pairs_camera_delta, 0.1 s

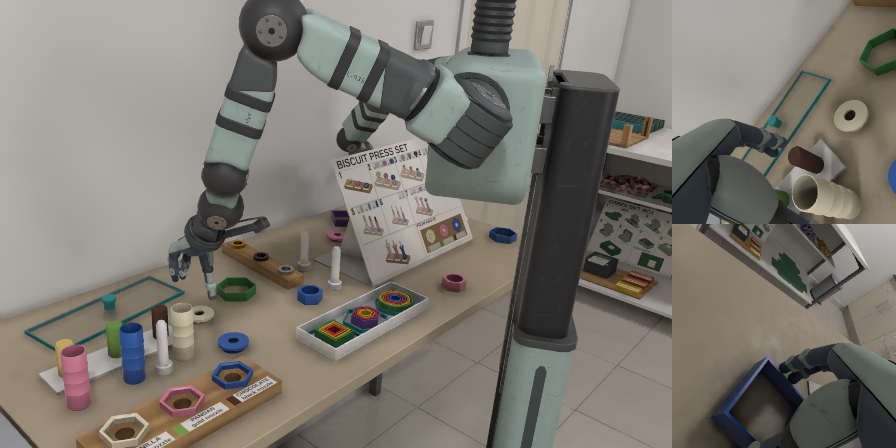R 148 -42 1882, -7 92 38, 96 -4 26, 76, tips 13 -5 105, 20 84 105, 5 83 105, -9 34 55. L -246 105 1130, -4 92 38, 73 29 -62, 81, tips 12 9 104, 20 -87 105, 5 -88 105, -8 -34 55. Base. Camera 681, 5 -93 -38

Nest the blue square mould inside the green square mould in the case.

R: position x=+0 y=+0 z=+0 grip=-6 thumb thumb_x=+0 thumb_y=+4 thumb_z=+0 index index_x=+0 index_y=-4 index_z=+0 middle middle_x=+0 middle_y=-4 middle_z=+0 ring ring_x=+0 ring_y=+0 ring_z=+0 | L: position x=+0 y=+0 z=+0 thumb thumb_x=+0 thumb_y=+0 thumb_z=+0 index index_x=+0 index_y=-2 index_z=+0 middle middle_x=+0 middle_y=+0 middle_z=+0 ring ring_x=+0 ring_y=+0 ring_z=+0 | base forward=+0 left=+0 turn_left=+0.0
